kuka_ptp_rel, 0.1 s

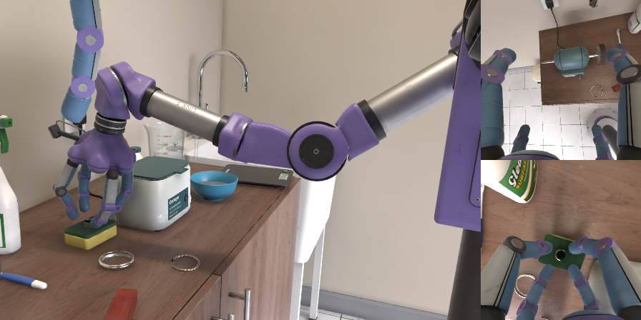R joints 46 -17 59 133 113 -90, 766 -67 64, 23 7 -97, -46 -87 -17, 47, tips 0 -34 179, 33 0 179, 0 33 179, -33 0 179. L joints 21 120 133 -105 83 -28, 471 415 425, 49 18 -85, 64 -74 21, 195, tips 0 110 179, 110 0 179, 0 -110 179, -110 0 179. Camera 95 673 442, 40 -88 -26, -90 -43 5

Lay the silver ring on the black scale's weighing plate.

R: PTP_REL {A1 1.20, A2 0.10, A3 -1.33, A4 0.39, A5 -0.20, A6 0.37}
R: GRIP(50.2)
R: SET_ring({ring_x 1.1, ring_y 0.0, ring_z -0.1})
L: PTP_REL {A1 -0.05, A2 0.10, A3 -0.01, A4 0.09, A5 -0.12, A6 0.04}
